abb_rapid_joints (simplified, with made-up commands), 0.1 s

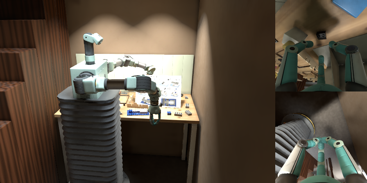R joints 96 6 -121 93 -105 70 -55, 467 9 59, 0 0 -100, 49 -87 0, 0, tips 0 -6 146, 5 5 147, -8 5 147. L joints 90 76 -115 59 -104 96 -46, 349 659 71, -19 -10 -98, 98 4 -20, 50, tips 0 33 147, 29 -16 147, -29 -16 147. Torso joints 410. Base. Camera 531 -1370 810, -12 93 -34, 99 13 -1
T_ROB_R: MoveAbsJ [95.6,6.3,-120.6,92.7,-104.7,70.0,-55.1], v10, fine, tool0;
T_ROB_R: g_MoveTo 0.0;
T_ROB_R: Set_thumb [0.0,-6.3,145.9];
T_ROB_R: Set_index [5.5,5.4,147.2];
T_ROB_R: Set_middle [-7.7,4.9,146.7];
T_ROB_L: MoveAbsJ [89.9,76.3,-115.3,59.5,-103.9,96.2,-46.0], v10, fine, tool0;
T_ROB_L: g_MoveTo 50.1;
T_ROB_L: Set_thumb [0.0,33.0,146.9];
T_ROB_L: Set_index [28.8,-16.3,146.6];
T_ROB_L: Set_middle [-28.9,-16.1,146.6];
Set_torso [410.5];
Set_base [0.0,0.0,0.0];

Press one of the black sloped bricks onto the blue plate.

T_ROB_R: Set_thumb [0.0,-3.2,144.8];
T_ROB_R: Set_index [0.8,2.4,144.7];
T_ROB_R: Set_middle [-3.2,3.6,144.7];
T_ROB_L: MoveAbsJ [89.2,76.0,-115.1,59.1,-103.3,95.4,-45.9], v40, fine, tool0;
T_ROB_L: g_MoveTo 50.0;
T_ROB_L: Set_thumb [0.0,33.5,147.0];
T_ROB_L: Set_index [29.1,-16.9,146.4];
T_ROB_L: Set_middle [-29.1,-16.4,146.5];
Set_base [0.1,0.1,0.0];
